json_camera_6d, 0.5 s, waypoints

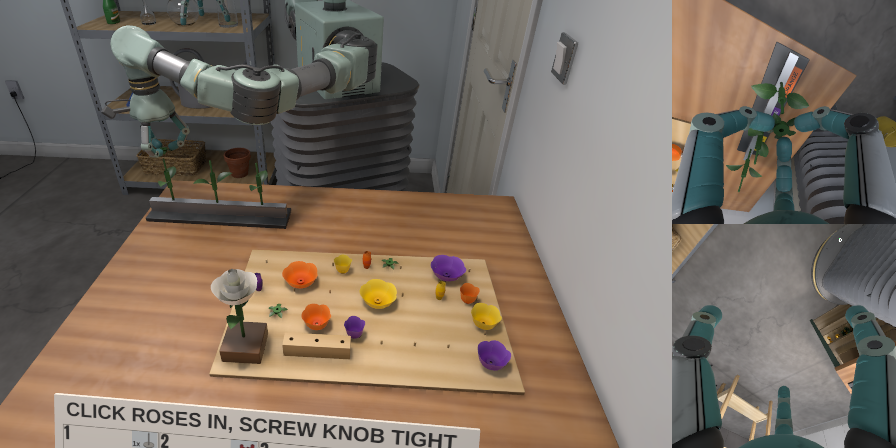R -443 -697 1537, 0 81 58, 34 55 -77, 142, tips 0 -82 147, 71 41 147, -71 41 147. L -408 -174 1088, 4 79 62, -76 -38 53, 25, tips 0 22 132, 18 -10 132, -16 -9 132. Base. Camera 672, 0 -81 -58
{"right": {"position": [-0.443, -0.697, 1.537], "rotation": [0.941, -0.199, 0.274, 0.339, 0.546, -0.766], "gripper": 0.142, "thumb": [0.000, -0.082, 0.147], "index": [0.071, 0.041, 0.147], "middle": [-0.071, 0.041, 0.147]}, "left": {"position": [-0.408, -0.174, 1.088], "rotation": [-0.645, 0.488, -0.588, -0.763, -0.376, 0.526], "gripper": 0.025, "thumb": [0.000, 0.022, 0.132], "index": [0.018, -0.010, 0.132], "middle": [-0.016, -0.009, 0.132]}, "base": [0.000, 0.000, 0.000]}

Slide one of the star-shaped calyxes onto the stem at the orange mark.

{"right": {"position": [-0.443, -0.697, 1.537], "rotation": [0.941, -0.198, 0.275, 0.339, 0.546, -0.766], "gripper": 0.142, "thumb": [0.000, -0.082, 0.147], "index": [0.071, 0.041, 0.147], "middle": [-0.071, 0.041, 0.147]}, "left": {"position": [-0.413, -0.153, 1.101], "rotation": [-0.644, 0.508, -0.571, -0.763, -0.376, 0.526], "gripper": 0.010, "thumb": [0.000, 0.019, 0.132], "index": [0.014, -0.008, 0.130], "middle": [-0.013, -0.009, 0.131]}, "base": [0.000, 0.000, 0.000]}
